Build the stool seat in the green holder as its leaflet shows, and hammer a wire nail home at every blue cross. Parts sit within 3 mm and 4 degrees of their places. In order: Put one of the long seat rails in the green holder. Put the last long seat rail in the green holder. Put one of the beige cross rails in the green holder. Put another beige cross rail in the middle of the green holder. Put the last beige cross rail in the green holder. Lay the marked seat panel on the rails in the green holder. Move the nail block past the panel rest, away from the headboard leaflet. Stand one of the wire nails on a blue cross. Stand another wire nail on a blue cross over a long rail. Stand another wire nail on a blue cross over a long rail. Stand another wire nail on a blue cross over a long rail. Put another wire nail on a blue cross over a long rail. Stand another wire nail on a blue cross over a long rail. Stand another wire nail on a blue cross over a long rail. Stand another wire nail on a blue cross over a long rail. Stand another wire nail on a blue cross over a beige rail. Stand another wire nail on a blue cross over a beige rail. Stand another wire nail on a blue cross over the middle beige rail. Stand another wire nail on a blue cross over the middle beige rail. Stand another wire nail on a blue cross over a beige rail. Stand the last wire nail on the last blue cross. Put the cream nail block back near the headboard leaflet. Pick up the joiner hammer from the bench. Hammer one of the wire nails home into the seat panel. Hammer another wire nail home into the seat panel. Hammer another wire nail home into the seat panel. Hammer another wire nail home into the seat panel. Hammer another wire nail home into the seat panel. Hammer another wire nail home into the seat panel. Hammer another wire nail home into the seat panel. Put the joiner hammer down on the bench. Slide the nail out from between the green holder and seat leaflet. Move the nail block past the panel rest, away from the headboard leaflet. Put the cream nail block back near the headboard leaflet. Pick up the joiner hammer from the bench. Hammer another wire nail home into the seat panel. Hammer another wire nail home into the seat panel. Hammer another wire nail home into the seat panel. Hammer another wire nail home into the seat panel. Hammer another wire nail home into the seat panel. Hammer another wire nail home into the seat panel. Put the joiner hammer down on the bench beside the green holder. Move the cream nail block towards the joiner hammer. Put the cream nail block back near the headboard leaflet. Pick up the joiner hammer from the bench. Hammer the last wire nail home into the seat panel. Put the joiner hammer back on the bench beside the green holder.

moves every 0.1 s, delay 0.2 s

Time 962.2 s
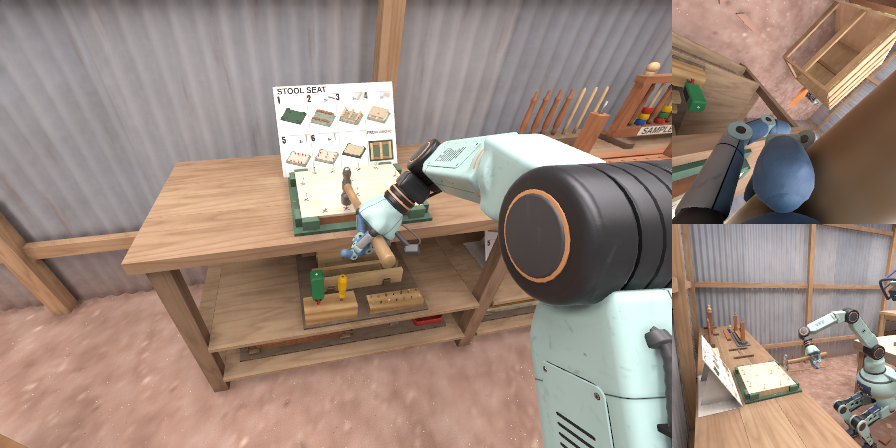C538 R502609363433571477433430476027t500499636i485490577m538478560e548534296 E490538

R503575501482500499500
R501535506492500500500
R499446500510500500500i530524443
R497451498
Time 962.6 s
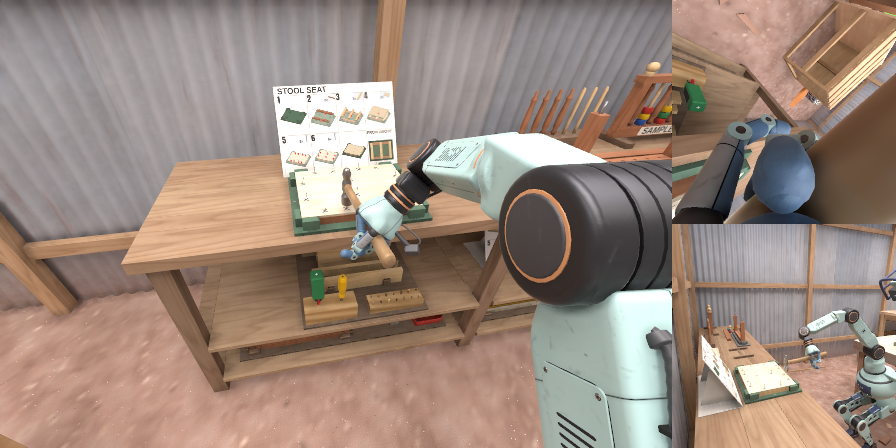C538 R502609363434571477433430476027t500499636i485490577m539477560e548534296 E490538

R500497501497500500500
R501523503494500500500
R501521501496500500500
R501512499498500500500
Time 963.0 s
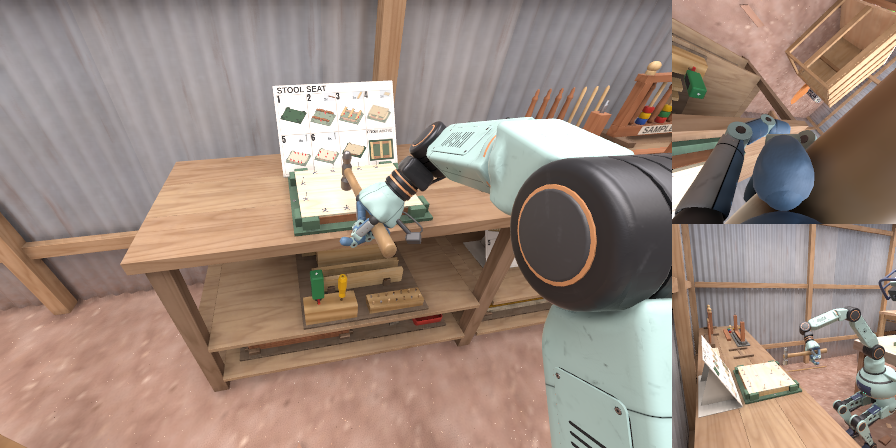C538 R502598363434573483433432472027t500499636i485489578m539478559e548529290 E490538

R501508500
R501505501501500500500
R500504500
R500502500
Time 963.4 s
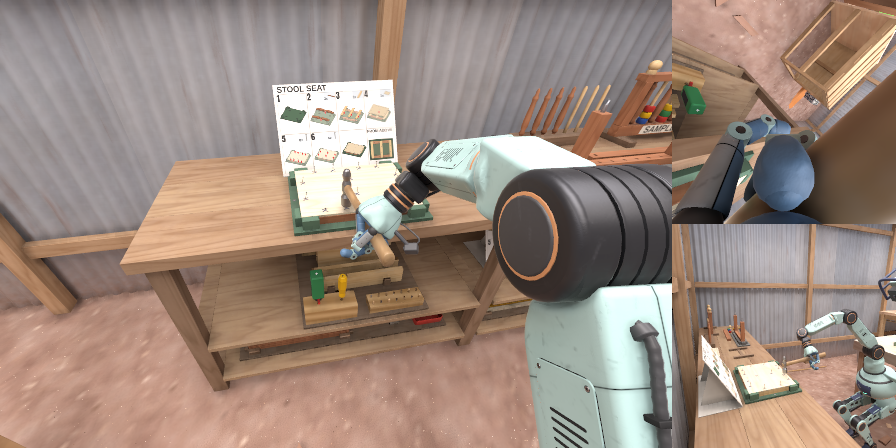C538 R502605363433571477433430477027t500499636i485489578m539478558e548533295 E490538

R500501500501500499500
Rm441527461
hold
hold
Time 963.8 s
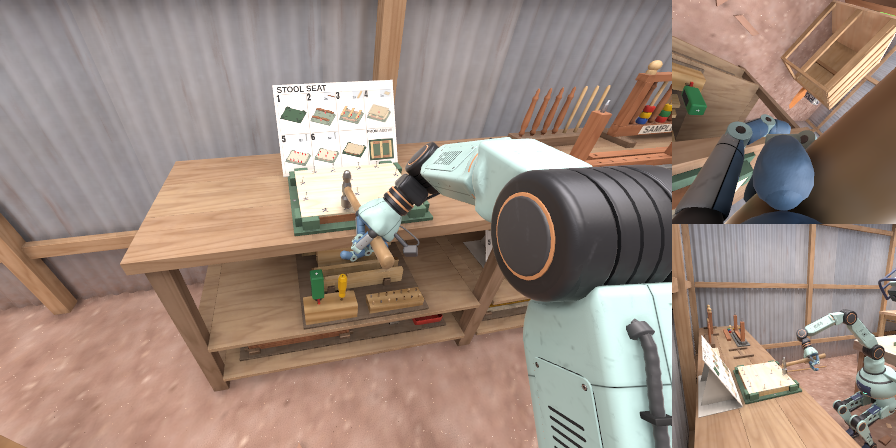C538 R502606363433571478433430476027t500499636i485489578m539478559e548533295 E490538

R499458498510499501500
R498434496515499502500
R501506496500500501500
R503585501484501500500
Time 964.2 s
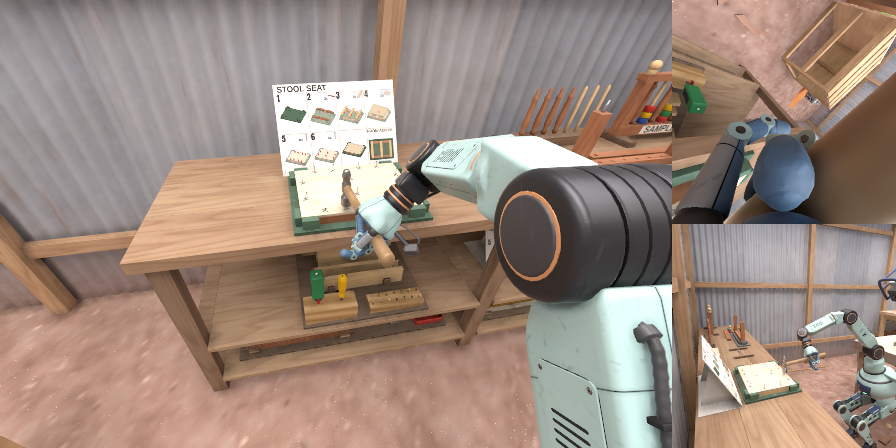C538 R502605363434571478433430475027t500499636i485489578m539478558e548530292 E490538

R500524504496500500500
R499428497515500500500
R498485496499500500500
R503573501482500499500
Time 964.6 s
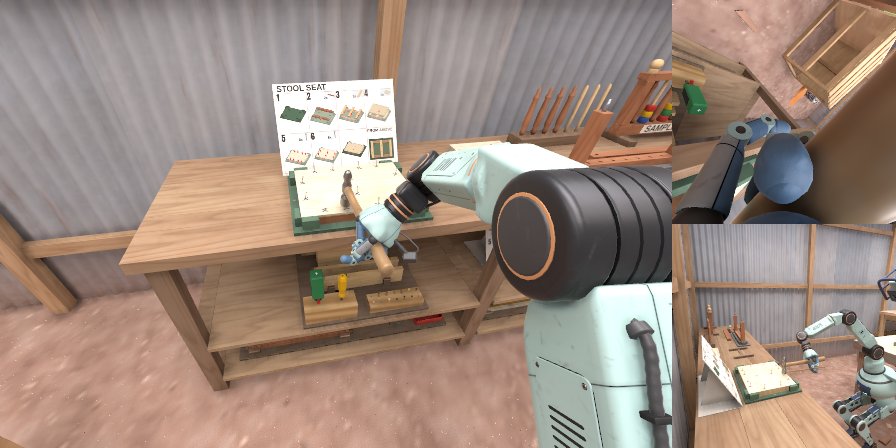C538 R502606362432571481434430472027t500499636i485489579m539478558e548530291 E490538

R500522504494500500500m441528461
R499428497514500500500
R499484496498499500500
R503573502482500499500
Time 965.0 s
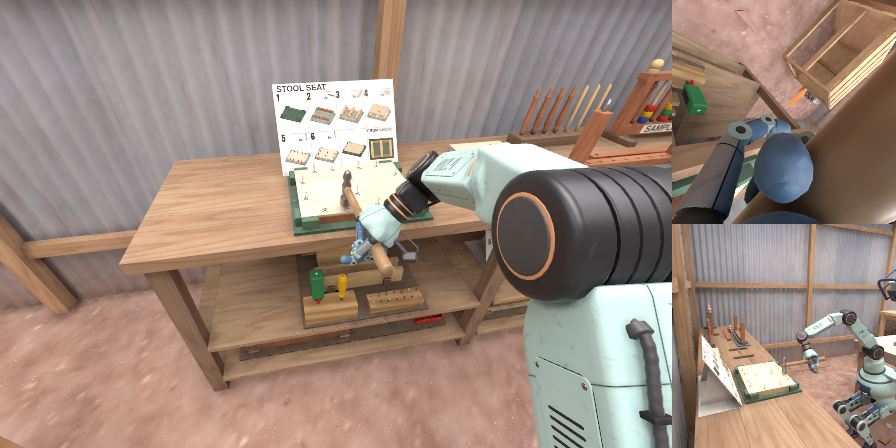C538 R502606362432571482434430472027t500499636i485489578m539478558e548530291 E490538

R500522505494500500500
R498427497514500500500
R498483496499500500500
R503572501483500499500
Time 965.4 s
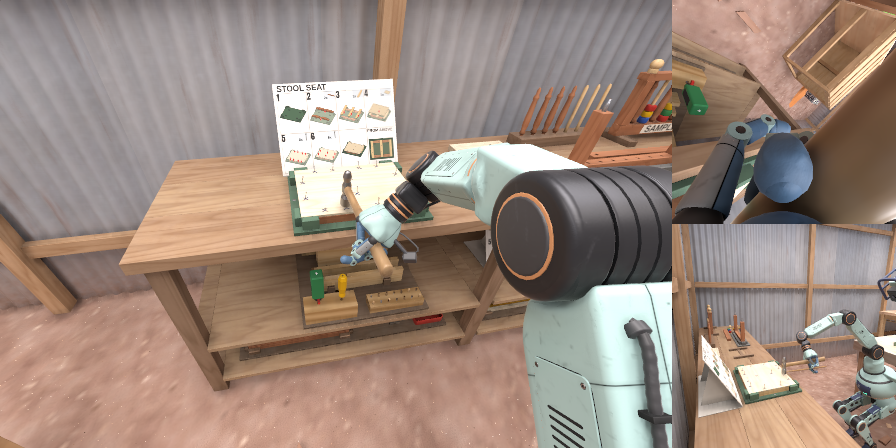C538 R502610363432571479434429474027t500499636i485490577m539477560e548531292 E490538

R500521504494500501500
R498427498514500501500
R499483496499499500500
R503572500483500499500
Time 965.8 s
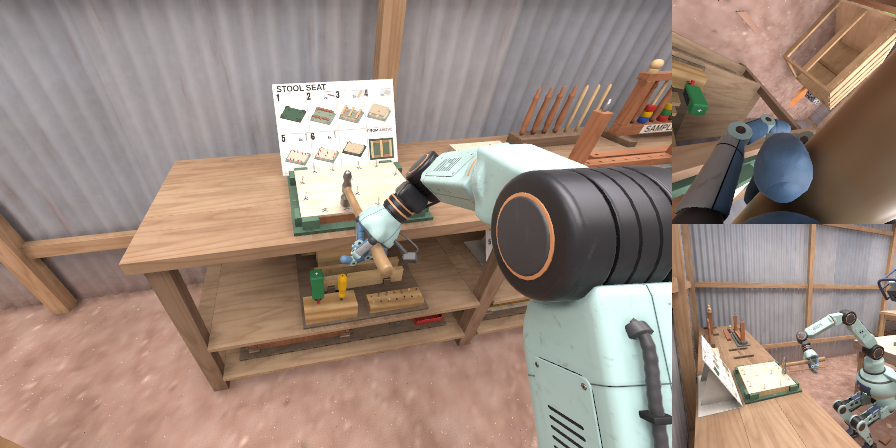C538 R502606362432571481434430472027t500499636i485489578m539478558e548530291 E490538

R500522504494500500500
R499427498514500500500
R499484496498500500500
R503572501483500499500
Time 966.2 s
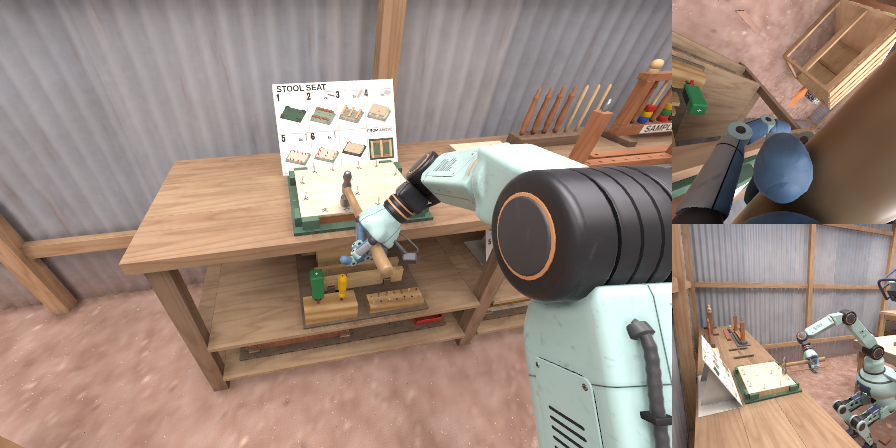C538 R502606362432571482434430472027t500499636i485489578m539478558e548530291 E490538

R500520505495500500500
R498428497514500500500
R498484495498499500500
R503571501483500500500
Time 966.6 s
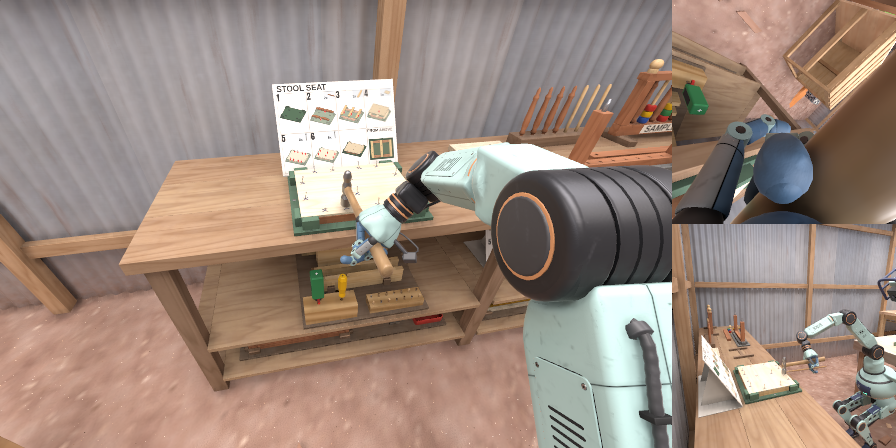C538 R502606362433572482434430472027t500499636i485489578m539478558e548530291 E490538

R501521505495500501500
R499427498514500500500
R498483496498500500500
R502571500483500499500
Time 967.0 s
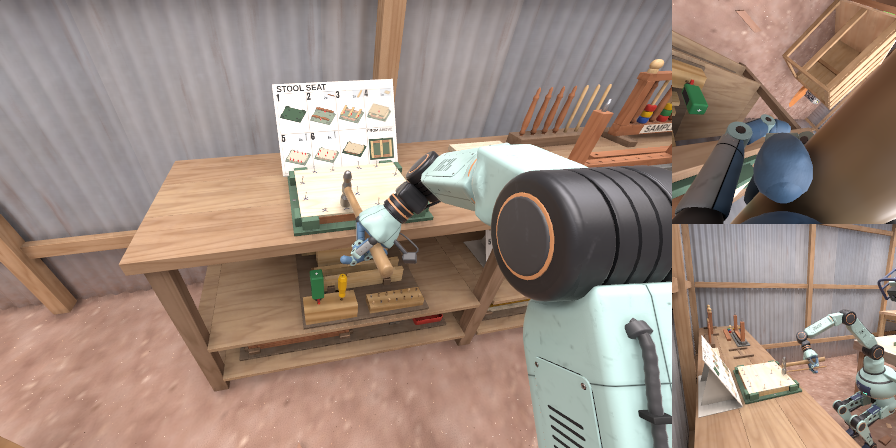C538 R502606362432571481434430472027t500499636i485489578m539478558e548531291 E490538

R500520504495500500500
R499427497514500500500
R499484496498500500500
R503572501483500499500
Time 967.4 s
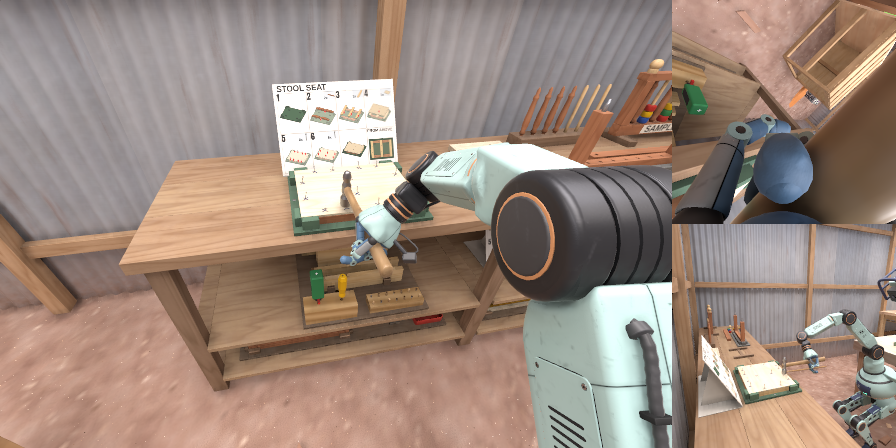C538 R502606362433571482434430472027t500499636i485489578m539478558e548530291 E490538

R500520505495500501500
R498428498514500501500
R499482496499500500500
R503572500482500499500
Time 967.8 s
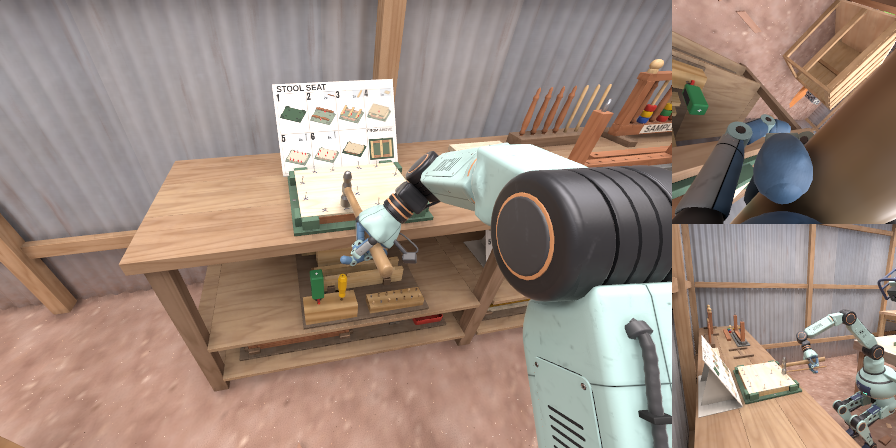C538 R502606362432571482434430472027t500499636i485489578m539478558e548531291 E490538

R500521504494500500500
R499429498514500500500
R499483496499499500500
R503572501483500499500
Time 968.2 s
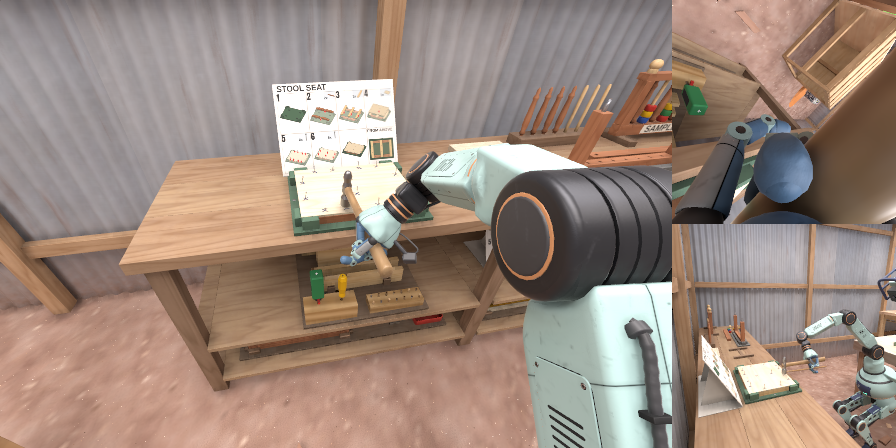C538 R502606362432571482434430472027t500499636i485489578m539478558e548530291 E490538

R500522504494500500500
R498428498514500500500
R498483496499499500500
R503572500483500500500
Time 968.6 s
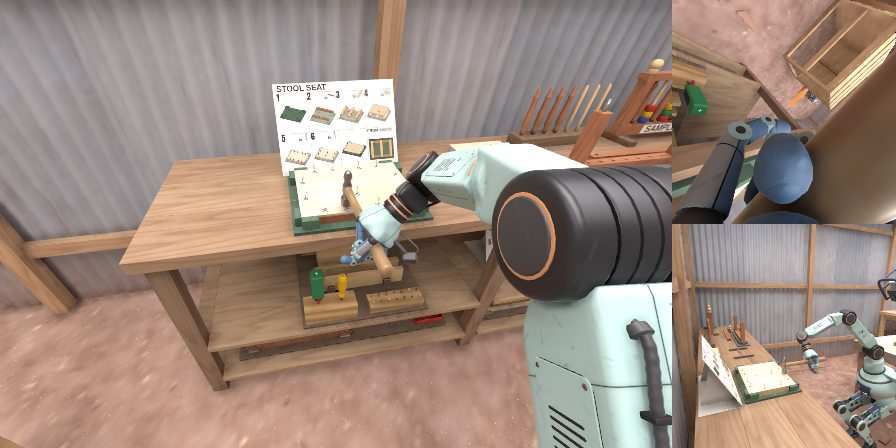C538 R502606362433571482434430472027t500499636i485489578m539478558e548530291 E490538

R500522504494500501500
R499427498514500500500
R499483496498499500500
R503574501482500499500
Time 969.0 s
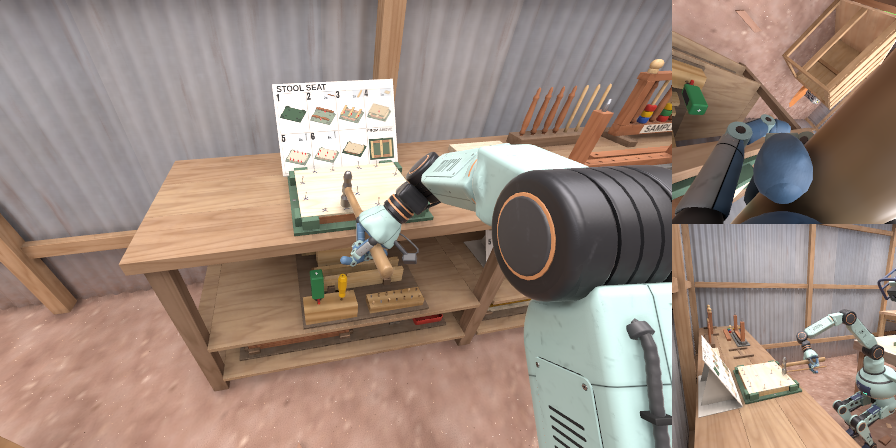C538 R502606362432571482434430472027t500499636i485489578m539478558e548530291 E490538

R500537506491500500500
R499445500510500500500
R497450498
R500496501498500500500
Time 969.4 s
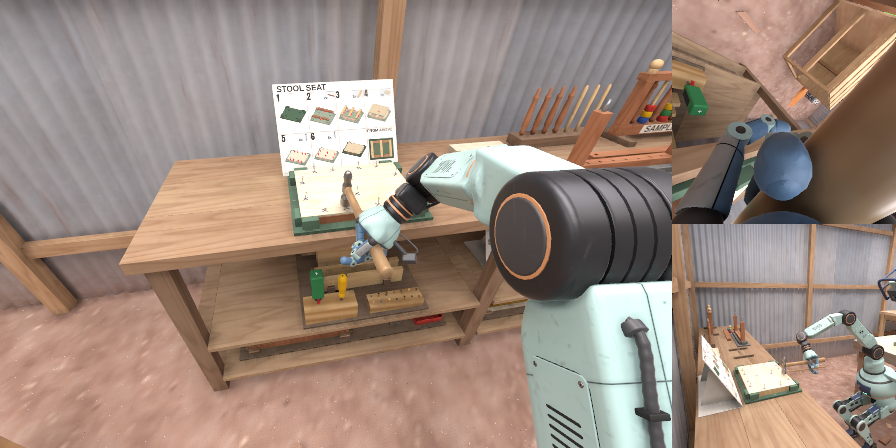C538 R502608363433571481434430472027t500499636i485490578m539478558e548532293 E490538

R501522503494500500500
R501520501496500500500
R501513499498500500500
R501508500
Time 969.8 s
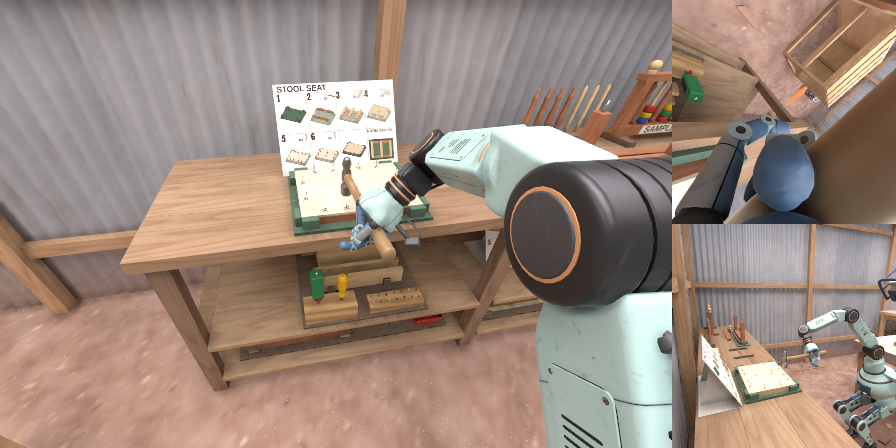C538 R502599363432571481434430472027t500499636i485490578m539478558e548530292 E490538

R501506501501500500500m441527461
R501504500
R500502500502500499500
R500500500
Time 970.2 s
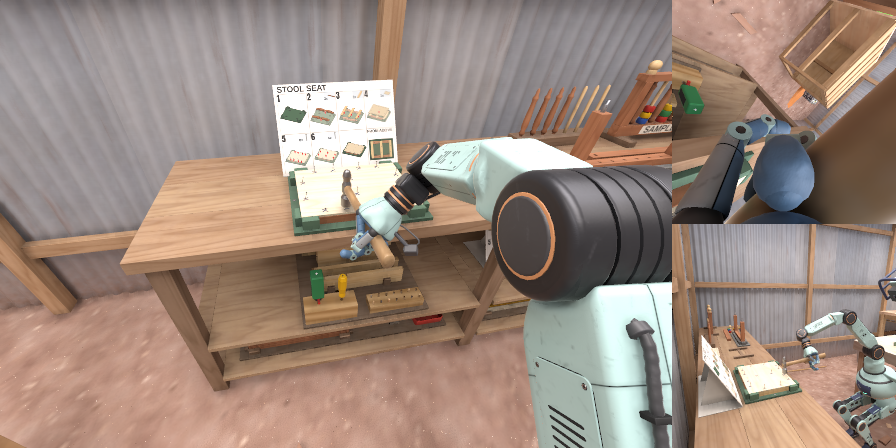C538 R502605363432570477434428476027t500499636i485490578m539478558e548533296 E490538

hold
hold
hold
R499458497510500501500
R498435495515499501500
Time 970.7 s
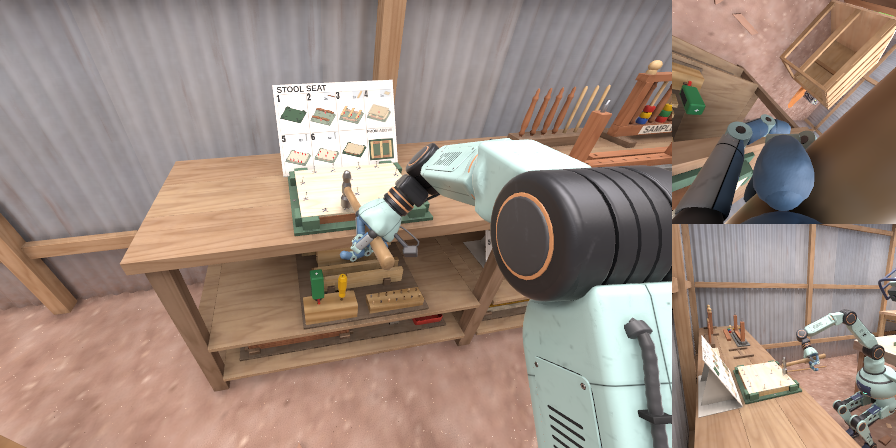C538 R502606363433570477434429476027t500499636i485490578m539478559e548533296 E490538

R501508496500500500500
R503585501484501499500
R501522504496500500500
R499428497515500500500
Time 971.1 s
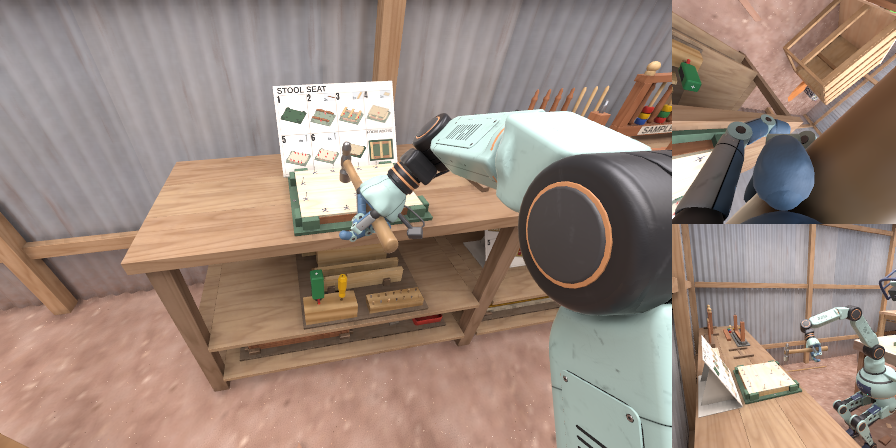C537 R502597363432571482435430471027t500499636i485490578m539478558e548529292 E490538

R498484496499500500500
R502573500482500499500
R500522505494500500500
R499429499514500500500m441528460
